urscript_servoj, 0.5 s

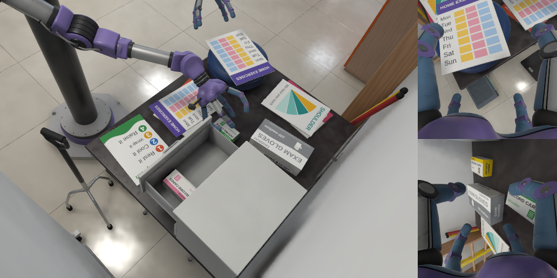R joints 45 -14 38 -43 -45 -70, 919 -158 876, 81 -28 -52, -12 78 -61, 114, tips 0 -67 179, 66 0 179, 0 67 179, -67 0 179. L joints 12 32 91 90 -82 97, 672 325 897, 52 -54 -67, -36 -84 40, 195, tips 0 110 179, 110 0 179, 0 -110 179, -110 0 179. Camera 973 -899 1949, -9 50 -86, 94 33 10
servoj([0.7894, -0.2517, 0.6672, -0.7467, -0.7854, -1.2166]) # right
rq_move(106) # right
set_thumb([0.000, -0.067, 0.179]) # right
set_index([0.066, 0.000, 0.179]) # right
set_middle([0.000, 0.067, 0.179]) # right
set_ring([-0.067, 0.000, 0.179]) # right
servoj([0.2153, 0.5521, 1.5841, 1.5681, -1.4280, 1.7003]) # left
rq_move(0) # left
set_thumb([0.000, 0.110, 0.179]) # left
set_index([0.110, 0.000, 0.179]) # left
set_middle([0.000, -0.110, 0.179]) # left
set_ring([-0.110, 0.000, 0.179]) # left

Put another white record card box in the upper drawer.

servoj([0.7955, -0.2421, 0.6165, -0.7907, -0.7242, -1.1919]) # right
